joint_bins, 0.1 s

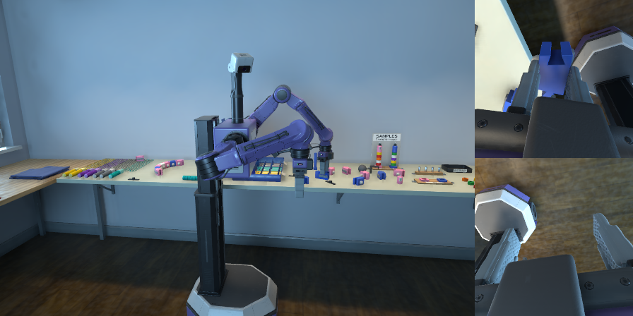R joints 103 102 96 117 43 139 142, 350 -482 250, 0 0 -100, 0 -100 0, 94. L joints 142 -7 -2 102 22 -47 -22, 510 228 120, 0 1 -100, -50 -87 0, 34. Torso joints 688. Base. Camera 319 -1622 641, -16 96 -23, 99 16 -3

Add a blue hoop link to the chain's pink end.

128 128 128 128 128 128 128 255 128 128 128 128 128 128 128 67 128 103 128 128
